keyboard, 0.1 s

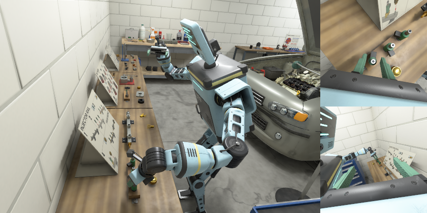R 3 292 1336, -10 9 -99, -99 1 10, 110. L -54 656 592, -38 87 32, 65 0 76, 39. Base. Camera 729, 4 45 89, 100 -8 0

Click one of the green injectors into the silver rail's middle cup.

L> f7
